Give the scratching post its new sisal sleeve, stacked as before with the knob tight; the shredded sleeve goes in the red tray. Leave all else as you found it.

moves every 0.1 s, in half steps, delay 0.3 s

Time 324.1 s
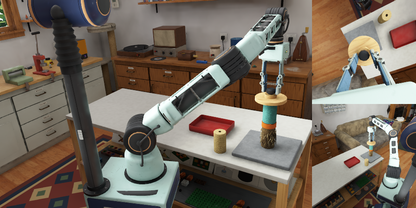C522 R607602525500600500429500570045e551557463

R500496503501598499500
R500498500500604500500e493490504
R500500500500602500500
R501500499500604500500
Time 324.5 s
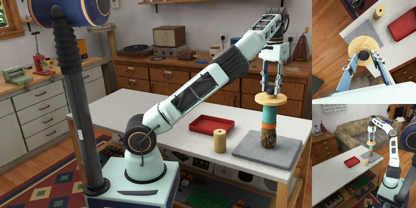C522 R607602525500600500453500588045e550555463

R500500500500604500500
R500500500500604500500e493492507
R499500501500604500500
R499500499500602500500
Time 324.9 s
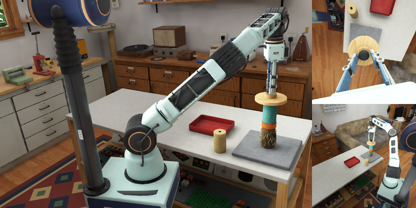C522 R607602525500600500529500596045e547553464

R500500500500604500500
R500500500500602500500e493490507
R500500500500602500500
R500500500500604500500
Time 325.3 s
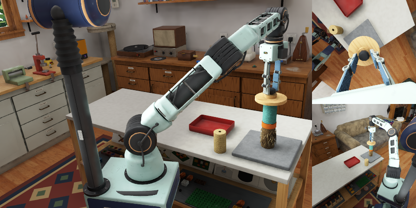C522 R607602525500600500589500546045e545550465

R500500500500604500500
R500500500500604500500e493494507
R500500500500604500500
R501500499500602500500
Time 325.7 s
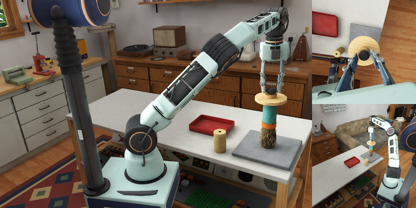C522 R607602525500600500592500460045e542547468

R500500500500604500500
R500500500500604500500
R500500500500602500500e493492507
R500500500500604500500
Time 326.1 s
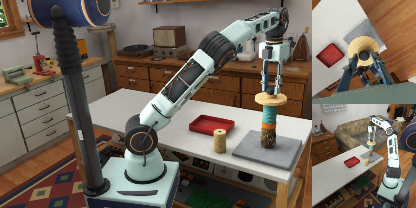C522 R608602525500600500545500411045e541546470

R499500499500604500500
R500500500499604499500
R500500500499604499500e493496510
R500500500500602500500
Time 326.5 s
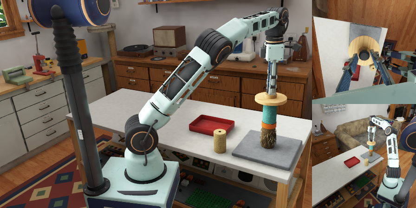C522 R607602525500600500468500405045e539544472

R501500499500602500500
R500500500500604500500
R499500501500604500500
R500500500499604499497e491496508
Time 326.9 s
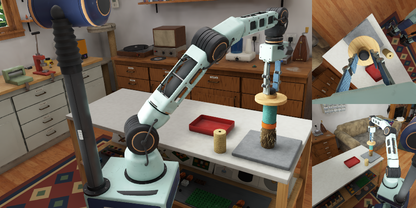C522 R607602525500600500406500465045e536542475

R500500500499604499500
R500502500500600500500
R500500500500568500500
R500500500500526500500
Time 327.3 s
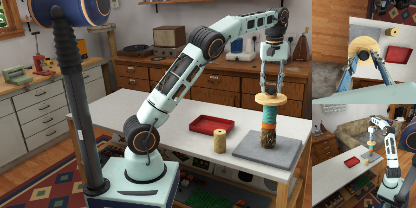C522 R607602525500600500409500542042e534541478

hold
R501500499500500500485
hold
R500500500
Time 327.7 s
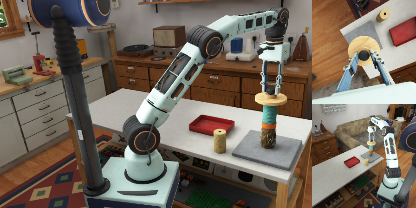C522 R607602525499600500434500575042e533541479

hold
R500500500500496500500
R500500500500464500500
R500500500500422500500
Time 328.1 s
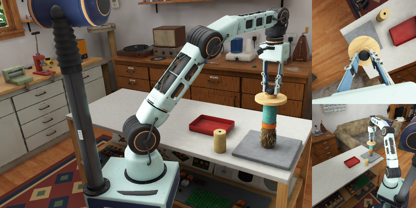C522 R607602525499600500434500575036e534541479

R500500500500402500500e509502483
R500500500500398500500
R500500500500396500500
R500500500500396500500
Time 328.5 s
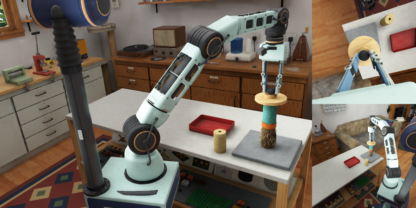C522 R607602525500600500415500552036e534541478

R500500500501396501500e509508486
R500500500501398501500
R500500500501396501500
R500500500501396501500e512508484
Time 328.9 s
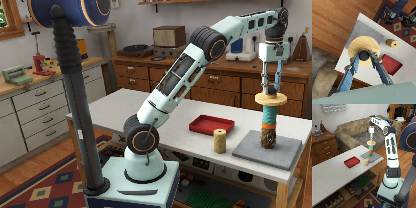C522 R607602525500600500403500476036e536542475

R500500500501394501500
R500500500501396501500
R500500500501396501500
R500500500500396503500e513514491
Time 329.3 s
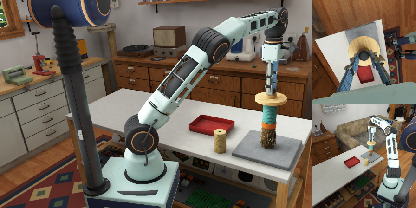C522 R607602525501600500448500414036e538543472

R500500500499398501500
R500500500499398501500
R500500500499396501500e515514489
R500500500500396500500
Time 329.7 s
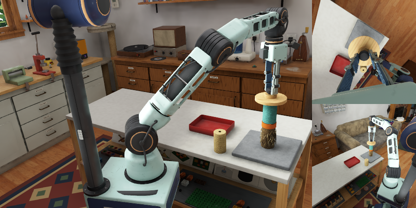C522 R607602525501600500525500403036e540545470

R500500500500396500500
R500500500499396501500
R500500500499396501500e513516493
R500500500500396500500
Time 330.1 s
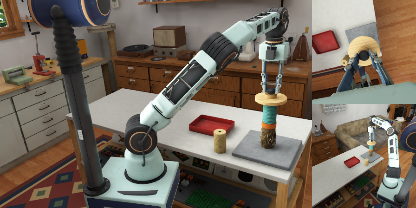C522 R607602525500600500586500449036e542547467

R500500500500396500500
R500498500500398500500
R500498500500396500500e514516495
R500498500500396500500
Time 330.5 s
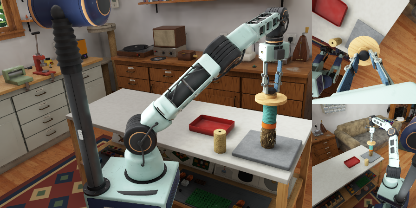C522 R607602525500600500594500535036e545550465

R500498500500396500500
R500498500500396500500
R500496500500396500500e514516498
R501496501500398500500
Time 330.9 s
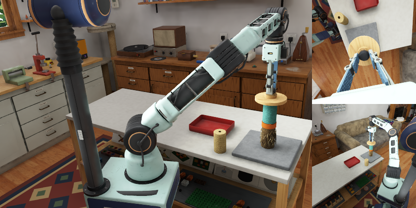C522 R607602525500600500549500587036e547552464

R501496501500396500500
R500496503499400501500
R500496503499432501500e507512505
R499496501500474500500
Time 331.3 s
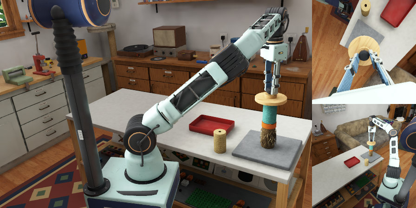C522 R607602525500600500473500596036e549555463

hold
hold
R500500500
hold
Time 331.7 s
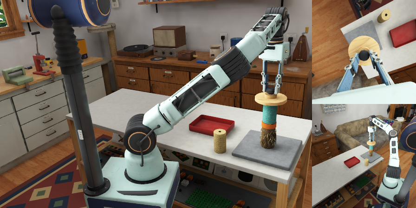C522 R607602525500600500430500571036e551557462

hold
hold
R500500500500500500510
R500500500500500500509
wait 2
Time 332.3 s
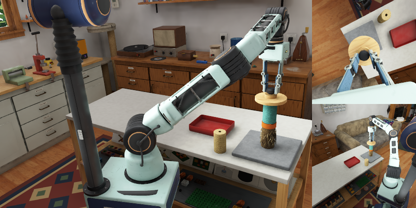C522 R607602525500600500430500571036e551557463

R500500500500510500500
R500498500500548500500
R499496501500584500500
R500496503500600500500
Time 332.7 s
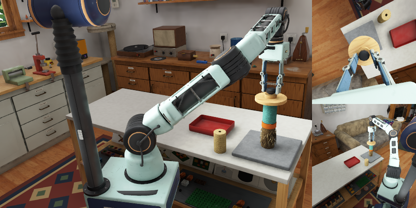C522 R607602525500600500432500573045e551557463

R500498500500604500500e493490504
R500500500500604500500
R501500499500604500500
R500500500500604500500e491488502
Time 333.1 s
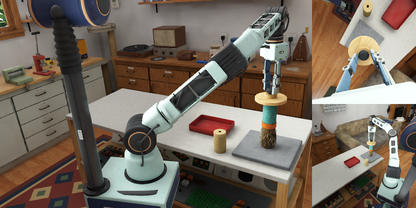C522 R607601525499600500496500600045e549554464

R500500500499602499500
R500500500499604499500
R499500501500602500500e491490505
R500500500500604500500
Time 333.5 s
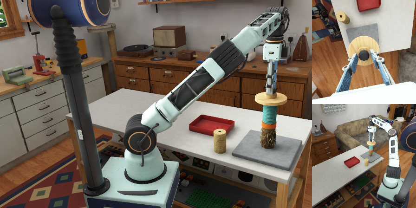C522 R607601525500600500561500579045e547552464

R500500500500602500500
R500500500500604500500
R501500499500604500500e491492505
R501500499500604500500
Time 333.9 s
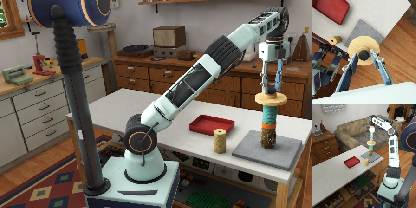C522 R608601525500600500599500512045e545549466

R500502500500602500500
R499500501500604500500
R500500500500602500500e491492505
R500500500500602500500
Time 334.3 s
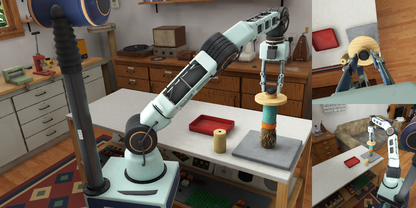C522 R608602525500600500572500430045e542546468

R500500500500604500500
R499500501499604499500
R499500499500604500500e491496508
R500500500500604500500
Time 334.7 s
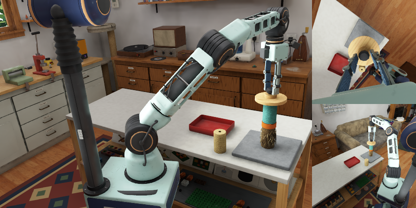C522 R608602525500600500511500401045e540545470

R501500499500604500500
R500500503500604500500
R500500500500604500500e493492507
R500500500499604499500
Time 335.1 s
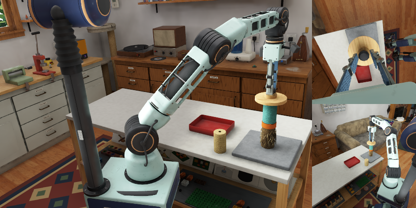C522 R607602525500600500430500429045e537543473

R500500497499604499500
R499500501500602500500
R500500500500602500497e494498508
R500500500500604500500
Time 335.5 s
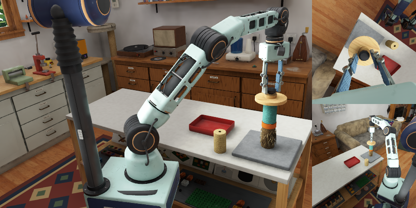C522 R607602525500600500400500491045e536542475

R500500500500594500500
R500500500500556500500
hold
R500500500
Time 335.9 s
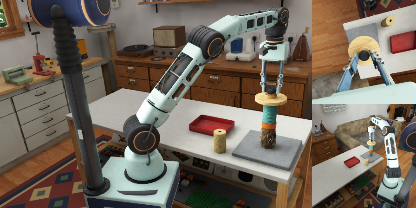C522 R607602525499600500423499564042e534541477

R500500500499500499485
hold
hold
R500500500
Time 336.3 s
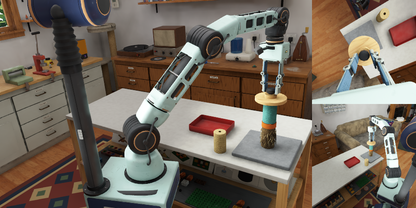C522 R607602525500600500434500575042e534541478

hold
hold
R500500500500490500500
R500500500501450501500
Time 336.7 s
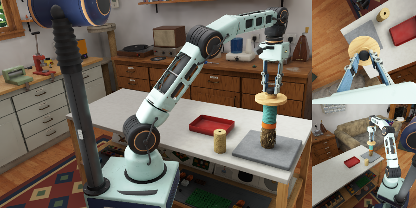C522 R607602525500600500434500575036e533541479

R500500500501414501500
R500500500500400500500e512506484
R500500500501396501500
R500500500501396501500
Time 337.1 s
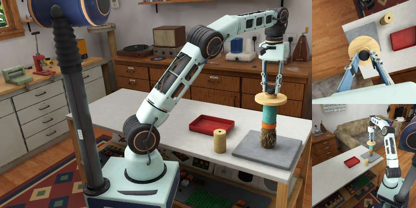C522 R607602525500600500417500556036e534541478

R500500500501396501500
R500500500501396501500
R500500500501396501500e513508488
R500500500499396501500
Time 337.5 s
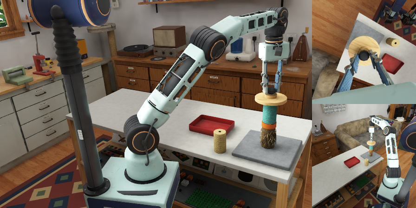C522 R607602525500600500402500481036e536542475

R500500500499396501500
R500500500500398503500e515512486
R500500500500398503500
R500500500499396501500
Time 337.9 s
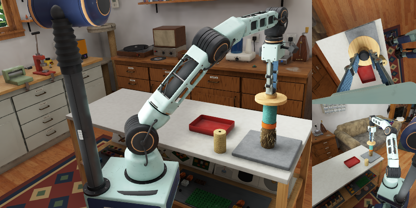C522 R607602525501600500445500416036e537543473

R499500501500396500500
R500500500500396500500e513512491
R500500500500396500500
R500500500500396500500
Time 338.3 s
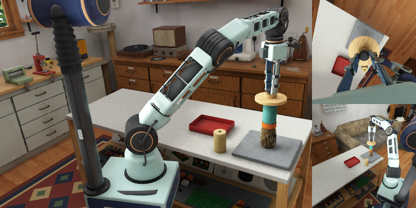C522 R607602525500600500520500402036e540544470

R500500500500396500500e513512491
R500500500500396500500
R499500501500396500500
R499500501500396500500
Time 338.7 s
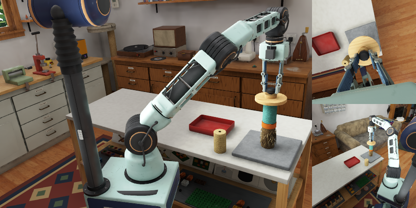C522 R607602525500600500584500446036e542547468

R500500500500396500500e513514491
R500500500500394500500
R500498500500396500500
R500498500500398500500e512514495
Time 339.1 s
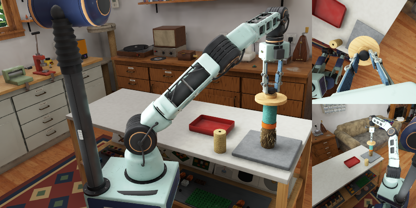C522 R607602525500600500598500522036e544549466

R500498500500396500500
R500498500500396500500
R499498501500396500500
R499496501500396500500e513516496
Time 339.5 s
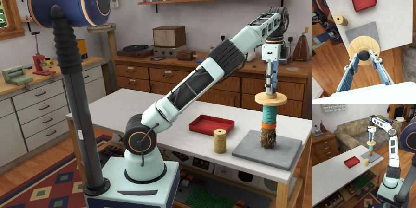C522 R607602525500600500545500590036e547553464

R500496500500396500500
R500496500500396500500
R501496501500406500500
R500496503500444500500
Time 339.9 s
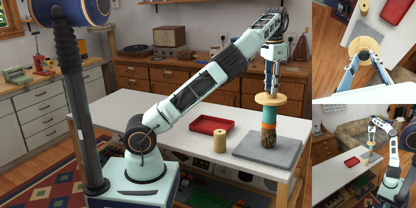C522 R607602525500600500467500594036e550555463

R500496503500482500500
hold
R500496503500500500500
hold
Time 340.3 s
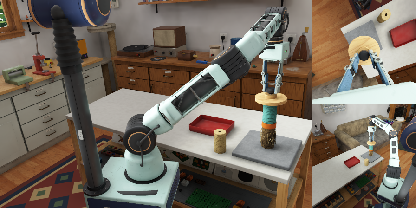C522 R607602525500600500430500571036e550557463

R500500500
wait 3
R500500500500500500510
R500500500500500500509
hold
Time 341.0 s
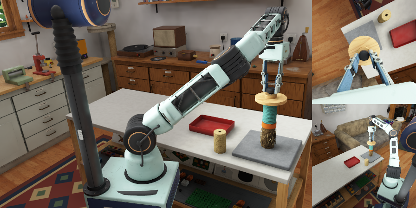C522 R607602525500600500429500571036e550557463

hold
R500500500500506500500
R500498500500540500500
R500496503500580500500
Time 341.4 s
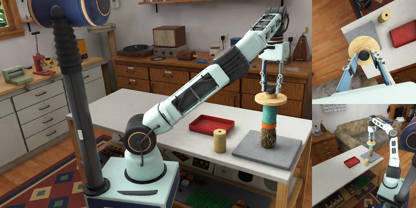C522 R607601525500600500429500571045e550557463

R501496501500598500500
R500498500500604500500e493490501
R499500499500604500500
R500500500500602500500
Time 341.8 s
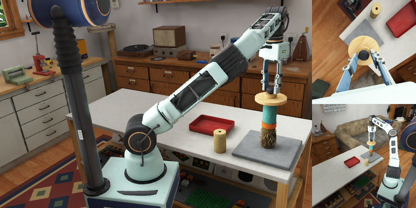C522 R607601525500600500463500593045e549555464

R500500500500604500500
R500502500500604500500e491492505
R500500500500604500500
R500500500500604500500
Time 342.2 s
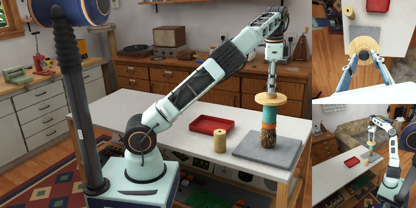C522 R607601525500600500540500592045e547552464

R500498500499604499500
R500500500500604500500e491490505
R500500500500604500500
R500500497500604500500
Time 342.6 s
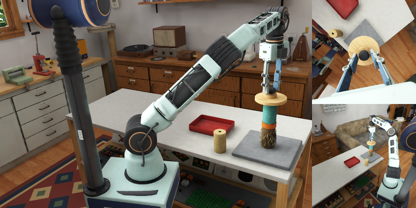C522 R607601525500600500594500535045e545550466

R500500500500602500500e493490507
R500500500500602500500
R500502500500602500500
R499500501500604500500
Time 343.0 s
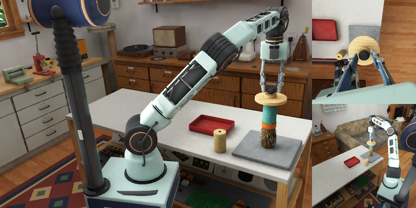C522 R607601525500600500591500458045e542547468

R500500500500604500500e493496510
R500500500500602500500
R501500499500604500500
R500500500500602500500
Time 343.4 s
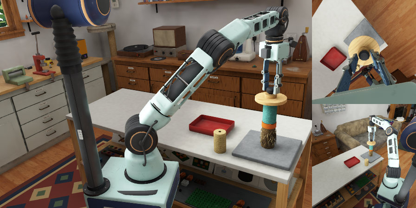C522 R607601525500600500534500406045e540545470

R500500500500604500500e493492507
R500500500500604500500
R501500499499604499500
R499500501499602499500
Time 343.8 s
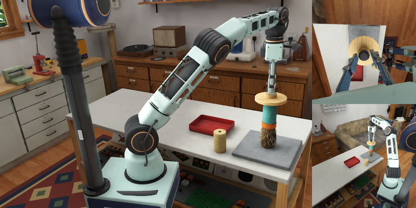C522 R607601525500600500457500410045e538544472

R499500501500602500500
R500500500500604500500e494498505
R501500499500604500500
R499500499500604500497
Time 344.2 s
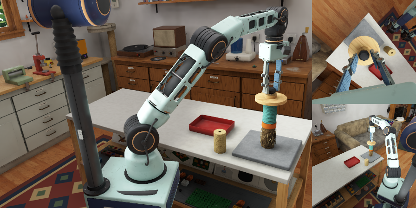C522 R607601525500600500405500467045e536542475

R500500500499604499500
R500500500499598499500
R500500500500562500500
R500500500500524500500
